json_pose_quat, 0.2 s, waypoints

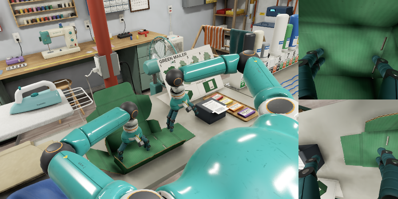R 466 -230 101, 3 -21 -98, 16 97 -20, 126, tips 0 -75 145, 12 74 146, -12 74 146. L 518 19 19, 10 -2 -99, 8 100 -1, 111, tips 0 65 145, 12 -63 147, -12 -63 147. Base. Camera -115 323 674, 73 -47 -49, -59 -80 -9
{"right": {"position": [0.466, -0.230, 0.101], "rotation": [0.024, 0.077, 0.991, -0.105], "gripper": 0.126, "thumb": [0.000, -0.075, 0.145], "index": [0.012, 0.074, 0.146], "middle": [-0.012, 0.074, 0.146]}, "left": {"position": [0.518, 0.019, 0.019], "rotation": [0.050, 0.038, 0.998, -0.009], "gripper": 0.111, "thumb": [0.000, 0.065, 0.145], "index": [0.012, -0.063, 0.147], "middle": [-0.012, -0.063, 0.147]}, "base": [0.000, 0.000, 0.000]}

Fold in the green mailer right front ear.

{"right": {"position": [0.421, -0.225, 0.114], "rotation": [-0.014, 0.215, 0.972, -0.092]}, "left": {"position": [0.517, 0.020, 0.007], "rotation": [0.048, 0.039, 0.998, -0.017], "gripper": 0.096, "thumb": [0.000, 0.051, 0.147], "index": [0.012, -0.052, 0.148]}, "base": [0.000, 0.000, -0.001]}
